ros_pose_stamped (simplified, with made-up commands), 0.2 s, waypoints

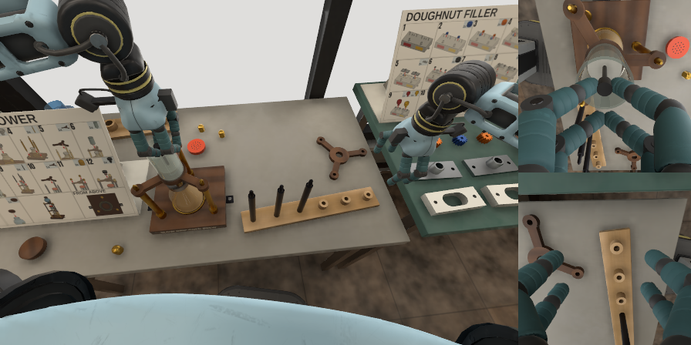R 465 -278 153, 0 0 -100, -98 -20 0, 75, tips 19 -46 131, 19 45 131, -19 46 131, -19 -46 131. L 377 214 268, 0 -1 -100, 98 18 0, 9, tips 19 12 130, 19 -13 130, -19 -6 128, -19 6 128. Base. Camera 122 7 619, 52 6 -85, 11 -99 0
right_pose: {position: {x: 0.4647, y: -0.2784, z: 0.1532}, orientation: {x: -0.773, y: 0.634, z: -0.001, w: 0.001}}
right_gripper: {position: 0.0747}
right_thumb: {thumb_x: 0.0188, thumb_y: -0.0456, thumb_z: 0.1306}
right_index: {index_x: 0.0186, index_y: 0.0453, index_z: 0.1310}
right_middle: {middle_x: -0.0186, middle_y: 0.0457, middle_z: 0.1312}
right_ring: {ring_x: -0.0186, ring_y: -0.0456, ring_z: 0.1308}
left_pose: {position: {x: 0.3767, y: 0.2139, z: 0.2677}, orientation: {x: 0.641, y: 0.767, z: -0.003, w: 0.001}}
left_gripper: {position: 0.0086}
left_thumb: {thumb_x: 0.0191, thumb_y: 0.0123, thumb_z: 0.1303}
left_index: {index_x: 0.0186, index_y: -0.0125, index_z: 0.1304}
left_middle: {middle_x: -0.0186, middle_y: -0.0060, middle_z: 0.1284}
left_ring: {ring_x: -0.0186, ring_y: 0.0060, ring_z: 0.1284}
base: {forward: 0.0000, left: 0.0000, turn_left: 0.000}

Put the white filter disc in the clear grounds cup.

right_pose: {position: {x: 0.4646, y: -0.2784, z: 0.1532}, orientation: {x: -0.773, y: 0.634, z: -0.001, w: 0.001}}
right_gripper: {position: 0.0745}
right_thumb: {thumb_x: 0.0185, thumb_y: -0.0459, thumb_z: 0.1305}
right_index: {index_x: 0.0186, index_y: 0.0459, index_z: 0.1309}
right_middle: {middle_x: -0.0186, middle_y: 0.0455, middle_z: 0.1312}
right_ring: {ring_x: -0.0186, ring_y: -0.0452, ring_z: 0.1308}
left_pose: {position: {x: 0.3765, y: 0.2139, z: 0.2673}, orientation: {x: 0.641, y: 0.767, z: -0.003, w: 0.002}}
left_gripper: {position: 0.0000}
left_thumb: {thumb_x: 0.0191, thumb_y: 0.0060, thumb_z: 0.1277}
left_index: {index_x: 0.0186, index_y: -0.0021, index_z: 0.1259}
left_middle: {middle_x: -0.0186, middle_y: -0.0010, middle_z: 0.1258}
left_ring: {ring_x: -0.0186, ring_y: 0.0010, ring_z: 0.1259}
